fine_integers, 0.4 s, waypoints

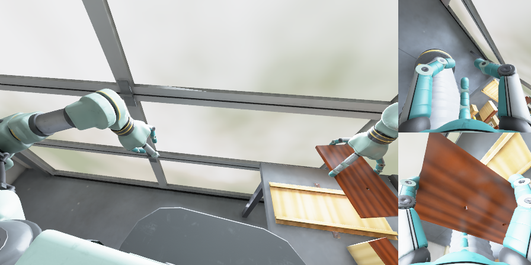R 550 -445 986, 1 0 -100, -96 -27 -1, 142, tips 0 -86 142, 79 43 141, -79 43 141. L 405 269 1051, 28 -14 -95, 95 -8 29, 43, tips 0 30 147, 26 -15 147, -26 -15 147. Base. Head 13 47. Camera 104 18 1512, 66 16 -73, 23 -97 0
55046,-44482,98639,-25008,18963,-142,14210,0,-8638,14201,7883,4318,14071,-7884,4334,14079,40490,26896,105103,21044,19067,1649,4326,0,2958,14672,2569,-1467,14654,-2583,-1473,14667,0,0,0,2332,8203

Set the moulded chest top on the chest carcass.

48418,-40141,103452,-25029,18976,60,14210,100,-8251,14399,4286,3613,14971,-4387,3732,14978,40446,26885,105010,21064,19076,1630,4318,0,2935,14644,2589,-1480,14652,-2630,-1518,14645,8,0,1,2332,8204
